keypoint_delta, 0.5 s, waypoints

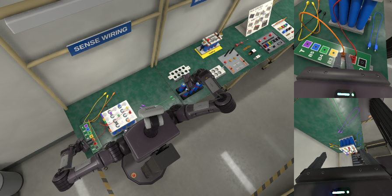R 326 1192 653, -66 74 -14, 21 0 -98, 110. L -364 1510 298, 48 70 53, 74 0 -68, 11. Base. Camera 1560, 6 91 42, 100 -7 0

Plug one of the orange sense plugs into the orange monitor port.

R501500500501501500501501500 L503514499490501507506501492 B500500500
